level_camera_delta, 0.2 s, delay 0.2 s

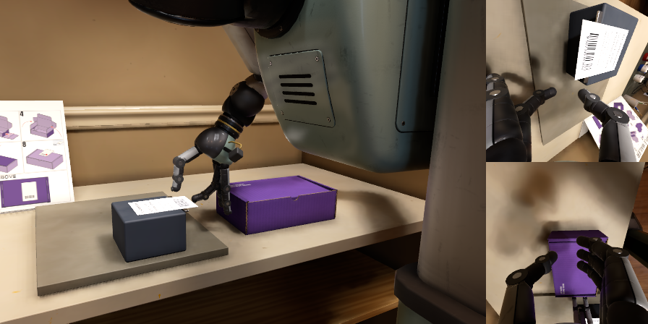R 190 151 980, 0 100 0, 50 0 -86, 30, tips 0 -24 145, 23 24 147, 0 23 147, -23 23 147. L -112 224 773, -52 83 -21, -73 -56 -39, 34, tips 0 27 145, 23 -98 133, 0 -24 146, -23 -103 129. Base. Camera 321, 0 20 98, 100 -2 0

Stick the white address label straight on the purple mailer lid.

R500499499500500500501t500499500i500500500m500501500r500500500 L522485444514519523501t500500500i500494494m500500500r500500499 B500500500
